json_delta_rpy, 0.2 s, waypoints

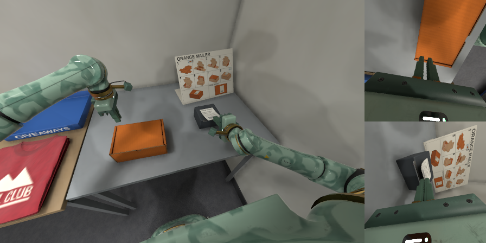R 485 -284 110, 91 -2 -42, 42 0 91, 0. L 560 149 166, 2 1 -100, -100 7 -2, 9. Base. Head -16 49. Camera 150 -21 547, 63 -18 -76, -27 -96 0

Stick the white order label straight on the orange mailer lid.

{"right": {"position": {"x": -0.5, "y": 7.6, "z": 42.7}, "rotation": {"roll": -0.2, "pitch": 1.1, "yaw": -0.5}}, "left": {"position": {"x": -0.1, "y": 0.0, "z": 0.1}, "grip": 0.09}, "base": {"forward": -0.2, "left": 0.0, "turn_left": 0.0}}
